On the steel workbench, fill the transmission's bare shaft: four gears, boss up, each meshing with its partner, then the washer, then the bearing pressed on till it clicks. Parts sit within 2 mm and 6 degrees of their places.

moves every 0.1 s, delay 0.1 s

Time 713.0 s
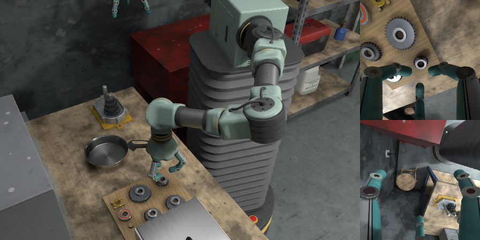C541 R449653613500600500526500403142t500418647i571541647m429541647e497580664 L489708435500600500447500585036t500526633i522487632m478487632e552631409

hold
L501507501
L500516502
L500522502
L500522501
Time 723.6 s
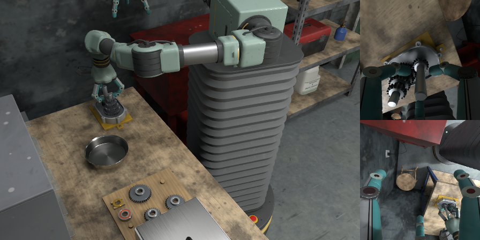C541 R449653613500600500526500403142t500418647i571541647m429541647e497580664 L430704530499600500448500586038t500527633i524486633m477486632e480634480

L508438484e506463485
L516453467500500499500e511472469
L522470451e517484453
L527487439
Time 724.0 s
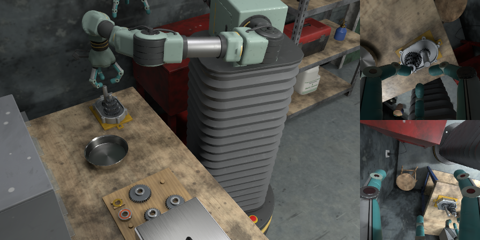C541 R449653614500600500526500403142t500418647i571541647m429541647e497580664 L433686524499600500448500586038t500527633i524487633m477486632e481622474

L528497435
L529503434
L529507435
L529510436
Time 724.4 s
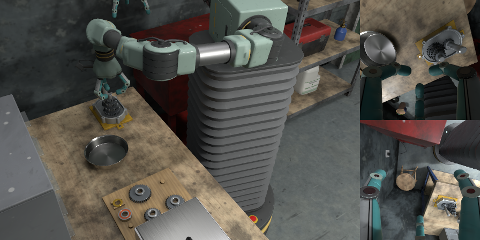C541 R449653613500600500526500403142t500418647i571541647m429541647e497580664 L441685502500600500448500586038t500527633i524487633m477486632e490620455

L528511436
L528513436
L528513435
L529514435
